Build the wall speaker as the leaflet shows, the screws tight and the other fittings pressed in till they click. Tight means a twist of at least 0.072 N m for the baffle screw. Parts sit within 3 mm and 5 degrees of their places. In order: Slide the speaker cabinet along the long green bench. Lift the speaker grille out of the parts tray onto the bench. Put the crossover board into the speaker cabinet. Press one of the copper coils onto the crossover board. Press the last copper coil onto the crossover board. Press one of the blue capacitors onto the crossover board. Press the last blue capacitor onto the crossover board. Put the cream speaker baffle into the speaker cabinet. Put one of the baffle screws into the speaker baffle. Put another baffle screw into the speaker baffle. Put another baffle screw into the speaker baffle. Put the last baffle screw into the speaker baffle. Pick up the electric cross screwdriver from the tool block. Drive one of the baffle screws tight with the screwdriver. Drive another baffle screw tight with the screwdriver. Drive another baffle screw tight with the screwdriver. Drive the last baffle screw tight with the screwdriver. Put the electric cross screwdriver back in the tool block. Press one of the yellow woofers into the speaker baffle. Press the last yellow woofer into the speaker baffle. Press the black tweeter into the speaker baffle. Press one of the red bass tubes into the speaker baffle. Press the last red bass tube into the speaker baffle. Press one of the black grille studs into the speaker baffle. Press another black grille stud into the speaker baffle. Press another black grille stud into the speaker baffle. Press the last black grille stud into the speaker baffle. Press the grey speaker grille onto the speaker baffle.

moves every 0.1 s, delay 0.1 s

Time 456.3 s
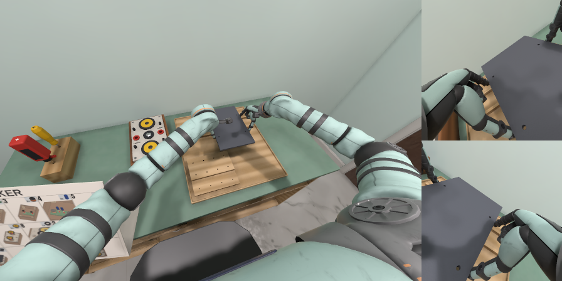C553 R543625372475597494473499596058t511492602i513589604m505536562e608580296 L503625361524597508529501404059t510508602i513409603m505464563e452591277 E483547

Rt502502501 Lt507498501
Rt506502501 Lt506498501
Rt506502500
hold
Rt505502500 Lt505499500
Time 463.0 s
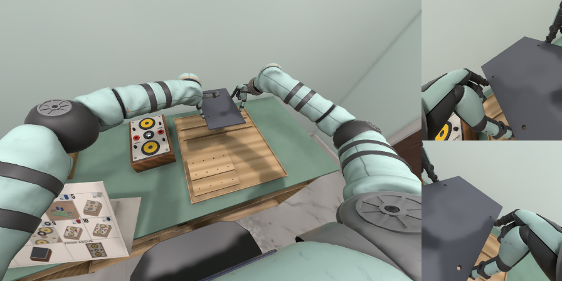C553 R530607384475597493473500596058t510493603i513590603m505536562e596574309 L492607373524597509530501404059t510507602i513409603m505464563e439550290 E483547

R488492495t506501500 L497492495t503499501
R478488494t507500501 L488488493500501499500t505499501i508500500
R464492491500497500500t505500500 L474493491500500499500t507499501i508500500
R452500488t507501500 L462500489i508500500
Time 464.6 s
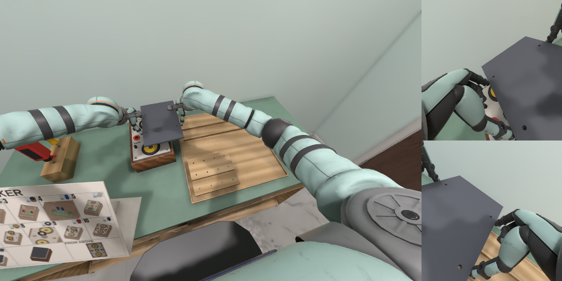C553 R464619370476597492467500594058t510494602i513591603m505536562e549583318 L426619357524597511536501407059t510508602i514410603m505464563e390550269 E483547

R463517489t507500500 L473517492t503498500e493509492
R476517491500497501500t506500500 L486518495t507499501
R487510494t503500500i508501499 L496511498
R495502495t505500500 Lt508499501
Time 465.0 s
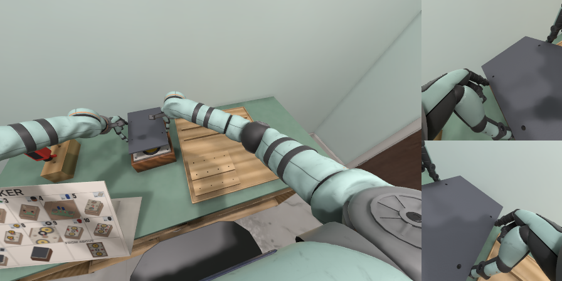C553 R450627368477597492465500594058t511494602i512591603m505536562e535583315 L411627354523597511537501407059t509508602i513409603m505464563e386553264 E483547

Lt506499500
Rt505500500 Lt507498500
Rt504500500i508501499 Lt503498500
R496498496t502500500i508501499 Lt507498500
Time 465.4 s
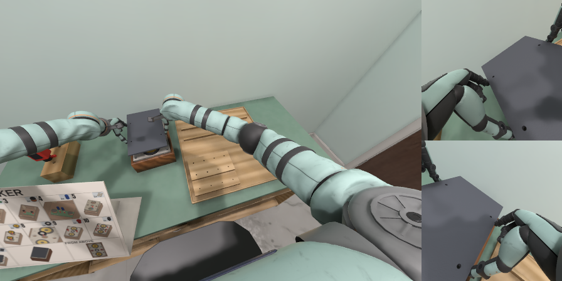C553 R449628367477597492465499594058t511494602i513591603m505536562e534583314 L410628353523597511537501407059t510508602i513410603m505464563e386554263 E483547

Rt505500500i508501499 Lt506499501
Ri508500499 Lt507499500
Ri508500500 Lt504499500
Rt505500500 Lt507499500i506498499
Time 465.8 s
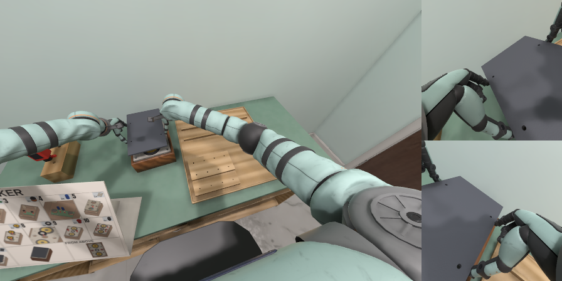C553 R449628367477597492465499594058t511494602i513592603m505536562e534583314 L410628353523597511537501407059t509508602i513409603m505464563e386554263 E483547

Rt505500500 Lt507499501
Ri508498501
R497498496i508497502 Lt506499500
R498503496t504499500 L508502500t507499500
R500508496t502500500i508496503 L510508500500500499500t503499500i506499499
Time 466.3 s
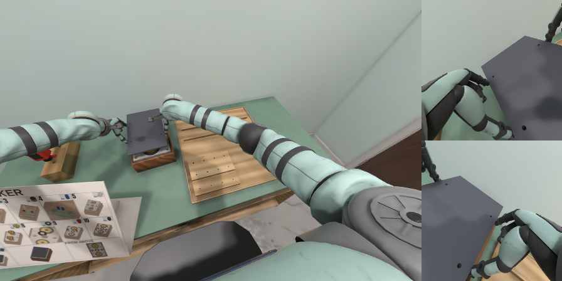C553 R449628367477597492465499594058t511494602i513592602m505536562e534583314 L410628353523597511537501407059t509508602i513409603m505464563e386554263 E483547

R500508496t506500500 L509508500t507499501
R498505496i508495502 L508506500t507499501i507498499
R497503496t505500500 L507503500
R497502495i507495502 L507502500t508499501
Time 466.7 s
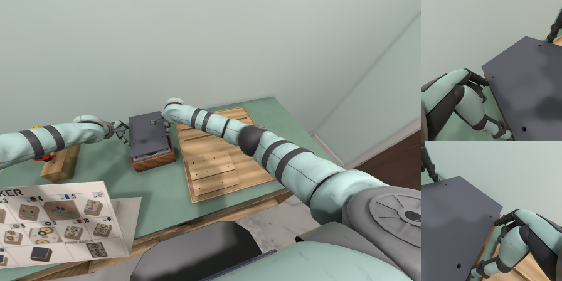C553 R449633367477597492465499594057t511494602i513591603m505536562e534585313 L411632353523597511538501407059t509508602i513410603m505464563e387557264 E483547

Rt504500500 Lt506498500
Rt502500500i507494503 Lt508498500
Rt505500500
Lt506498500
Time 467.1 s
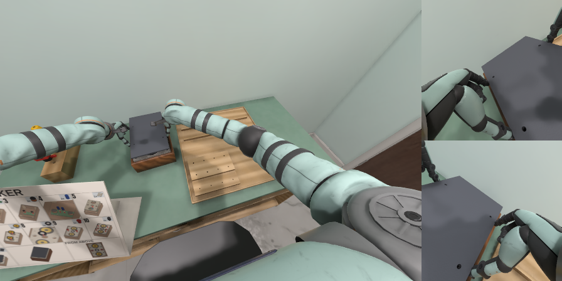C553 R450633367477597492465499594057t511494602i513591603m505536562e534586313 L411633353523597511538501407059t509508602i513410603m505464563e387558264 E483547

R497498496t503500500i508494502 Lt508499501
R500498497t506500500 L503498499t507499501i506497499
R504498498t505500500 L498498497t504498501
R507498499t505500500i507494502 L495498496t505498500i505497498
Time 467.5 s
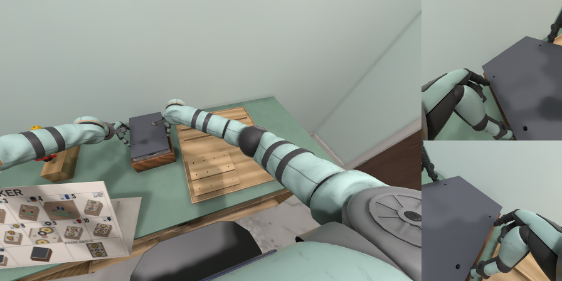C553 R450633368476597492465499594057t513493602i515589604m505536562e534586313 L411633353524597511537501407059t511508602i515410604m505464563e387558264 E483547

R508498500t502500501 L494497496t505499500i504497498
R507497500t496498501i501496501 L496497497t500502501
R504496500t496497501i498500500 L499496498t497504501i496499500
R502492499t498497500i494504499 L500493498t498503500i494500500
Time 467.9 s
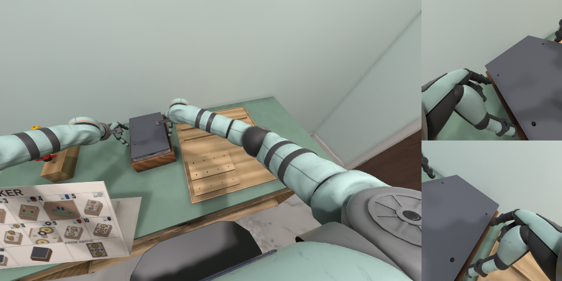C553 R453633368476597492464499593056t514492603i520584605m505536562e537586314 L409633352524597511537501407059t515508603i519410604m505464563e385557263 E483547

R501488499i494505499 L501489498i495501500
R501488499 L501488499
R500490499 L502489499
R494493497500500501500 L508493502500501500500
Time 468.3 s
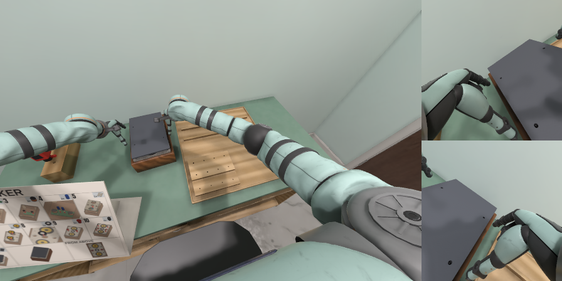C553 R453629368476597491464499593060t513489603i514588604m505536562e538585315 L408629352524597511537501407061t513511603i513411604m505464563e385555262 E483547

R486497495499499501500 L516497505500502500500
R483500494 L519500506
R484503494 L517503505500501500500
R490506496500500501500 L511506503
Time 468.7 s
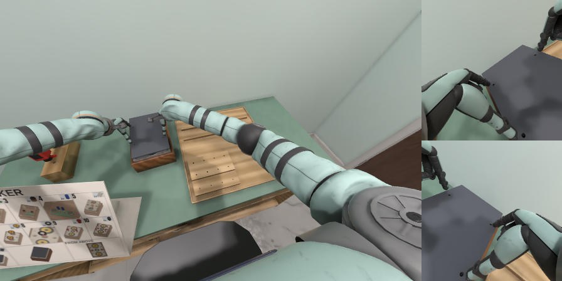C553 R446629366475596490463500593060t513489603i513587604m505536562e533584314 L415629355524597510535501406061t513511603i513411604m505464563e387555264 E483547

R498508498 L505508500e506504506
R501507498 L503508499e505504504
R502506498 L501506499500500500500
R502508498 L501506499
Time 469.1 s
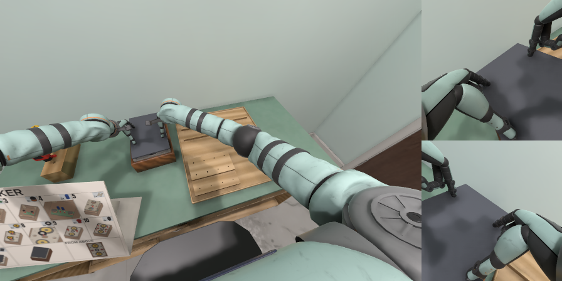C553 R444632366474596490463500593060t513489603i513588604m505536562e530584312 L416632355524596510535501406061t513511603i513411604m505464563e389557267 E483547

R501510499i499502499 L501509499t499499500
R501511499t499500500
L500508499
Li499502501
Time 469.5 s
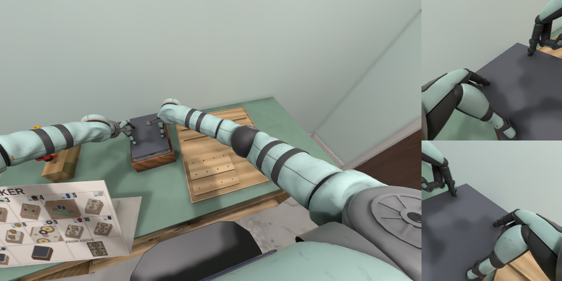C553 R444633367475596489462501593060t514490603i513589604m505536562e528584313 L416633356525596510534501406062t514511603i514409603m505464563e389558268 E483547

hold
Rt498499499 Lt497498500
R501505499 L500502499i498503501
R501497500t497499499 L500495499t497499499i498504501
R506488502 L495486498t497502498
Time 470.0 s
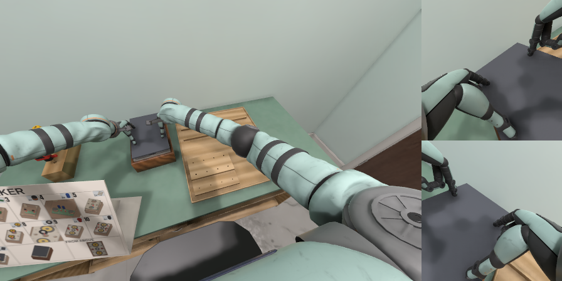C553 R444633367475596488462501593060t514490603i513589604m505536562e528584313 L416633356525596510534501406061t514510602i513409603m505464563e389558268 E483547

R513478503i498501499 L489477494t497504498
R515476502t501500501i500501500 L489475492t500501501i500499500
R513480501e511492507 L491479493t502499502i501498499
R508487501e506493505 L495488495
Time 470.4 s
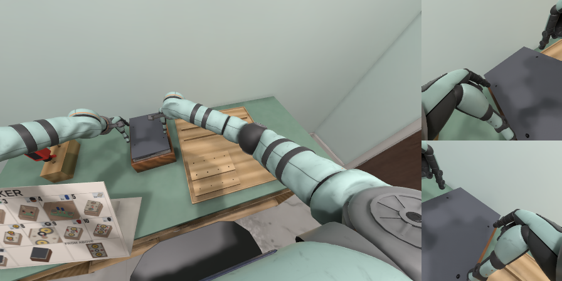C553 R449626367475596490463500593060t511489603i512587604m505536562e535583314 L413625354525596510534501406062t511512601i512413604m505464563e386553263 E483547

R504495501 L498495499t501499501
hold
hold
hold
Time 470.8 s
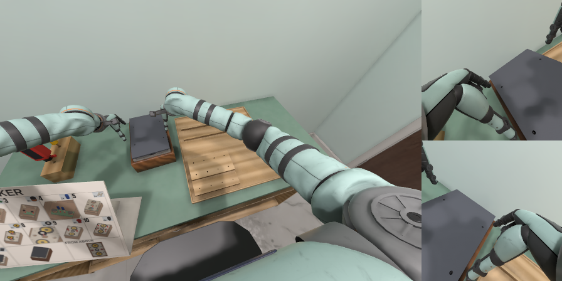C553 R450623368475596490463500593061t513489603i513589604m505536562e537582316 L411623353525596510534501406059t513510603i513415605m505464563e385551262 E483547

hold
R502498499 L502498498
R503498499 L502498498
hold
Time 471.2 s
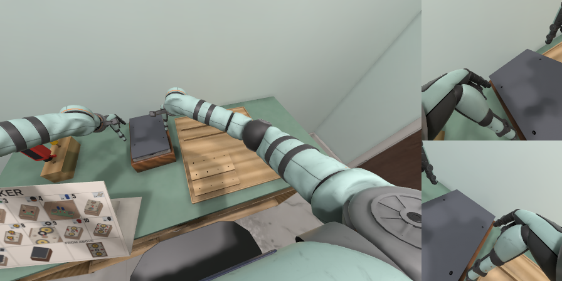C553 R450623368475596490463500593061t513490603i513589604m505536562e537582316 L411623353525596510534501406058t513510603i513415605m505464563e385551262 E483547

L502499499
hold
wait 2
Re496505496
Re493510493
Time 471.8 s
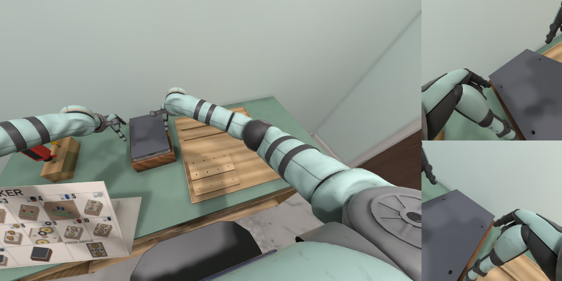C553 R451623368475596490463500593061t513490603i513589604m505536562e537582316 L411623353525596510534501406059t512510603i513415605m505464563e385551262 E483547

Re493510493
hold
hold
hold
